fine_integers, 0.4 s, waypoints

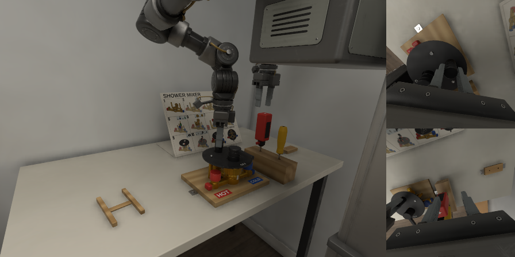R 390 -179 254, 0 0 -100, 4 -100 0, 50. L 344 67 135, 0 0 -100, 77 -64 0, 29. Base. Camera -203 495 386, 83 -48 -29, -49 -87 4
38973,-17851,25356,31396,698,6,4991,34447,6728,13530,28419,13318,3,2933,0,0,0

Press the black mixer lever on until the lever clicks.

38971,-17870,25349,31410,697,22,4991,34464,6703,12109,28416,13320,-7,2005,18,0,-3
